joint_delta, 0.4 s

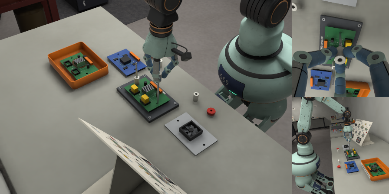R joints -7 5 114 -2 50 20, 390 43 143, 1 -1 -100, 98 -22 1, 13, tips 0 -14 146, 12 7 146, -13 8 146. Torso joints 212. Base. Camera 751 629 732, -34 -63 -70, -88 48 0

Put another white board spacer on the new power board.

R499508504500489501487t500507497i490495495m509495495
